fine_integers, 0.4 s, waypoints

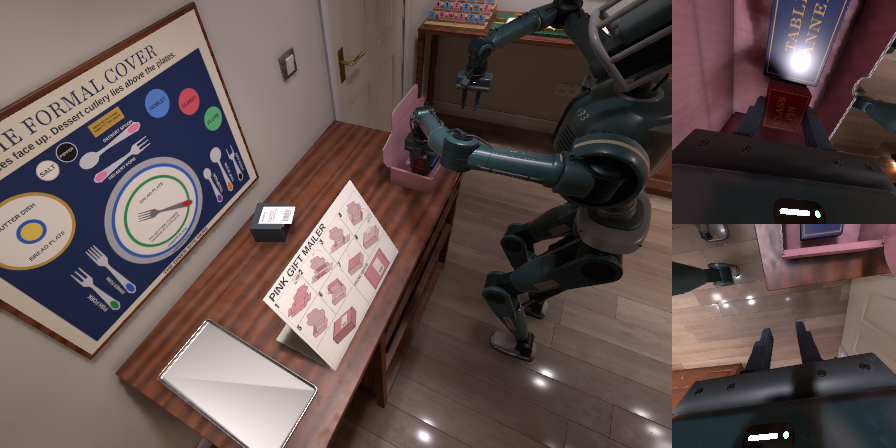R 460 -209 172, 1 0 -100, 99 13 1, 32. L 537 51 62, 0 0 -100, -100 0 0, 49. Base. Camera 182 1040 978, 41 -51 -76, -85 -51 -11
45973,-20886,17249,20679,23575,32,3236,53661,5089,6191,-22237,22186,95,4874,0,0,0

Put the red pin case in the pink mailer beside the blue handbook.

45945,-20888,17241,20683,23579,31,3236,53678,5080,4135,-22219,22177,38,4626,-1,7,0
